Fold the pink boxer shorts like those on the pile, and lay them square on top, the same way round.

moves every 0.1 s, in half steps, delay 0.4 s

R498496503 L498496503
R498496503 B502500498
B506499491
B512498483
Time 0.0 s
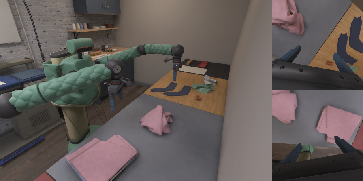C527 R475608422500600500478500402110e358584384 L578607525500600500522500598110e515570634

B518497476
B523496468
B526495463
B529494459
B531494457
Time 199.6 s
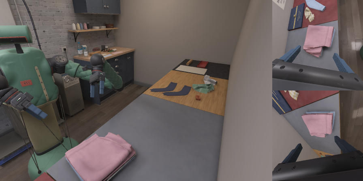C527 R398598378563577505434550556110e278642343 L444599431504578437435550557110e456639558

R569522472508502514491 L548522445514498508490
R568526473508500514500 L546526448514500508500
R562528475508500514491e557496521 L542526451513498510491
R561532474508502514500 L541532452513498510500
R557536476508502514491 L537534455514498508491
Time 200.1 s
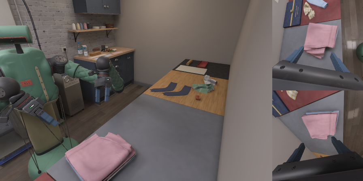C527 R413603372555583509430540560082e289639344 L455603419498583444431539561082e457638548

R553538478507502516500 L535538458514498508500e490498443
R549540478505502515491e544480513 L534538460514498508491
R545540480506502513500e539480512 L528542461513500510500e496488453
R540544480508502514490 L525542466513500510491e504468467
R535544484508502514500 L522542471512498507500e501474468
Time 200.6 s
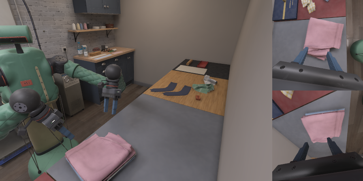C527 R431613364542589516426524563063e303636348 L467613405490589456427524564063e456634534

R533546485508500514491 L523544474512498507491
R530548485508500514500 L518550474513498510500
R527548486506502513500 L516548477513498510500
R524552487 L514552478
R522558487501500503500 L512556480
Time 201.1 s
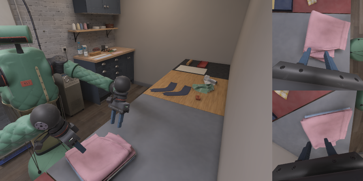C527 R443626359529593522424508565036e313632352 L475625395482593467425509566036e456629525

R516562489 L508560484501500498500
R514556492 L506556487
R509546496e516518519 L503546490
R504530498e515516518 L503530495
R500512500 L500512500
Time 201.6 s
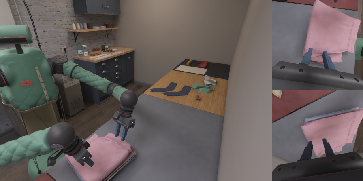C527 R451641355521594526424499565035e320632356 L480641389477594474425500566036e454630517

L497500501
hold
hold
hold
hold
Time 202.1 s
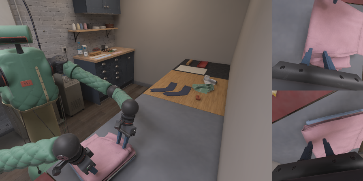C527 R453651354522594526424500565035e321637358 L481651387477594475425500566036e452634516

R499500502 L497500501
R497504501 L497504501
R497508501 L497506501
R497508501 L497508501
R499508502 L499508502
R497508501 L499508502
R497508501 L497508501e488512481
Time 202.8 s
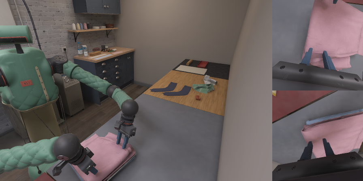C527 R453652354522594526424500565035e321637358 L481651387477594474425500566036e452634516

R497508501 L497510501e490510482
R499508502501502498500 L497510501e492506483
R499508502 L500506500
R497508501 L498506499
R497508501 L497508501
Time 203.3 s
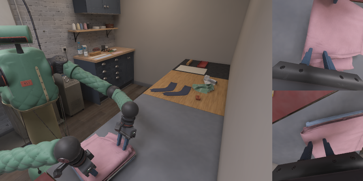C527 R453655354522594526424500565035e320638359 L481654387477594474425500566036e451636517

R497508501 L497508501
R499508502 L499508502
R499508502 L497508501
R497508501 L497510501
R498508499 L498510499
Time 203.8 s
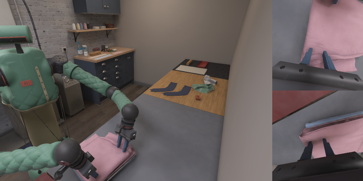C527 R453658354523594526425500566035e320640359 L481658387477594474425500566036e451638517

R498506499
L497502501
R497498501 L497498501
hold
R497498501
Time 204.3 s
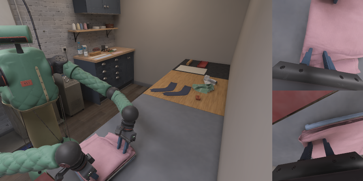C527 R453661354523594526425500566035e319641359 L481661387478594474425500566035e450639517

hold
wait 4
R497488501 L496488500
R497476501 L496474500
R497458501 L497456501498498499500
R497442501 L497442501
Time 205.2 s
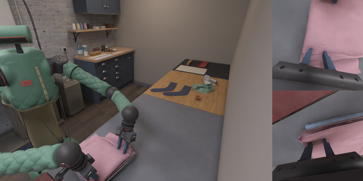C527 R453661354523594526425500566035e319641359 L481661387477594474425500566035e450639517

R497434501 L496436502
R496436502498498499506 L496436502500500500505
R496440502498498496500 L496440502497500498500
R495446501497500493512 L496444502493502496512
R492448502495500490500e504494500 L494448506490502494500
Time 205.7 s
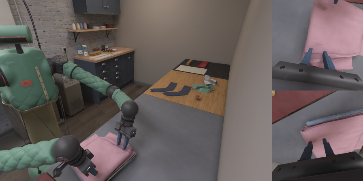C527 R453651354523594526425500566035e320637358 L481651387478594473424501565036e452635517

R488448504493498489507 L490448508491500492507e500498500
R483450508496498488500 L488448512491500492500
R479450508496500488507 L483450516490500494507
R473452509495500490500 L480450521488500493500
R468450514493500489507 L477452523489502491506
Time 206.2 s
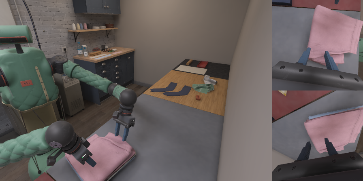C527 R452636354528593523424507565054e320632356 L481636388481593468425507565054e454630518

R465452516494500487500 L474454527491502492500
R462454517496498488507 L472454530490500494507
R456458518495498490500 L470456531490500494500
R451458522495498490507e475512492 L468456537490502494507
R449458523495500490500 L463458541491502492500
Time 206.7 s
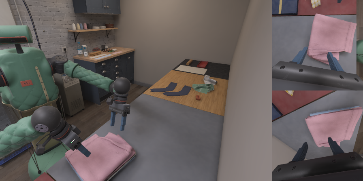C527 R446623357538591517425519564068e313631351 L476624393488591460426519564068e456629525

R448460524495500490506 L462460543491500492507
R442462526495498490500 L459460545490502494500e499514532
R437464527496498488507 L456464548490502494507e498516534
R431466528496498488500 L453468551490500494500e499514539
R429468532495498490507 L451468554491500492506e500510542
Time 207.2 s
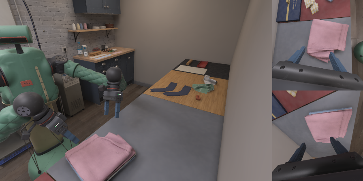C527 R433612362547587513428530562088e303633347 L467612403495587451428531562088e458630536

R426470532495500490500 L449470558491502492500
R425474534495500490506 L447472559490502494506
R425476534495498490500e452518494 L449476558490502494500
R433480529496498491500 L454480552491502495503
R449488523497500493500 L463488541495500497500
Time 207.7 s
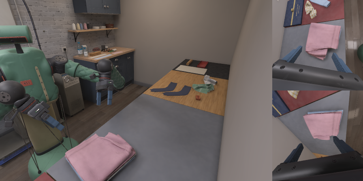C527 R416604370556582508431541559102e290635343 L456604417500582443431542559102e459632549

R465492516498500496500 L473492528497500498500
R481496507 L487496513
hold
hold
L497496501
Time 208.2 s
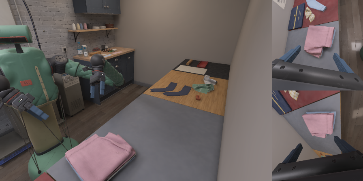C527 R400599377563577505434550557108e276638341 L444599430504577437434549556110e458633562

hold
hold
L496496502
L496496502
hold
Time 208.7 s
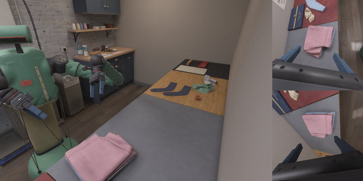C527 R398599378563577505435550557108e275638340 L443599431504577436434550556110e458633564

hold
hold
hold
hold
hold
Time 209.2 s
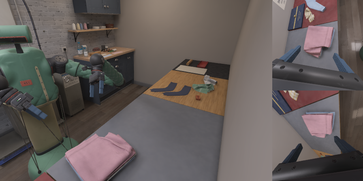C527 R398599378563577505434550557108e275638340 L443599432504577436434550556110e458633564

hold
hold
hold
hold
hold
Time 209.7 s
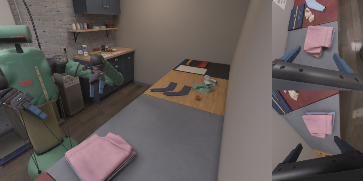C527 R398599378563577505435550557108e275638340 L443599432504577436434550556110e458633564

done
